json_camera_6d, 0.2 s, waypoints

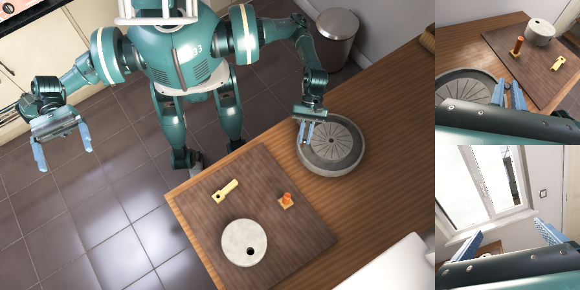R -371 28 872, 38 86 -34, -92 40 0, 110. L 296 -18 1217, -10 94 34, -97 -17 19, 14. Base. Camera 1274, -11 -40 -91
{"right": {"position": [-0.371, 0.028, 0.872], "rotation": [-0.135, -0.315, -0.939, -0.916, 0.402, -0.003], "gripper": 0.110}, "left": {"position": [0.296, -0.018, 1.217], "rotation": [-0.231, 0.308, -0.923, -0.968, -0.167, 0.186], "gripper": 0.014}, "base": [0.000, 0.000, 0.000]}

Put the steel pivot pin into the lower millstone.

{"right": {"position": [-0.371, 0.028, 0.872], "rotation": [-0.136, -0.315, -0.939, -0.916, 0.402, -0.003], "gripper": 0.110}, "left": {"position": [0.325, -0.026, 1.217], "rotation": [-0.116, 0.318, -0.941, -0.993, -0.008, 0.120], "gripper": 0.000}, "base": [0.000, 0.000, 0.000]}
